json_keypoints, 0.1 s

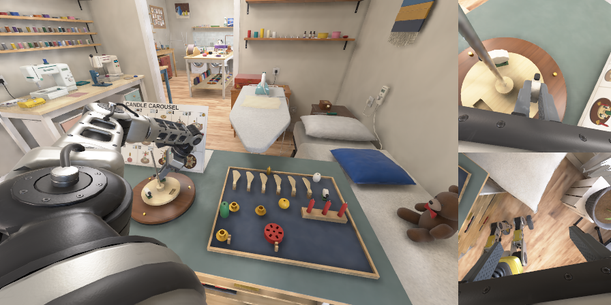R 299 -320 455, 0 0 -100, 0 -100 0, 110. L 235 646 74, -61 28 -74, 41 91 0, 13. Base. Head 50 34. Camera 96 68 539, 53 63 -56, 77 -64 0
{"right": {"points": [299.2, -320.0, 574.6, 299.3, -255.0, 454.6, 299.3, -385.0, 454.6]}, "left": {"points": [307.9, 613.1, 163.8, 241.7, 661.4, 74.5, 228.2, 631.4, 74.4]}, "base": [0.0, 0.0, 0.000], "head": [0.871, 0.593]}

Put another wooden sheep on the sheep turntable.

{"right": {"points": [300.1, -320.0, 574.4, 300.1, -255.0, 454.4, 300.1, -385.0, 454.4]}, "left": {"points": [307.2, 613.2, 162.2, 238.5, 655.4, 72.7, 230.4, 637.1, 72.6]}}
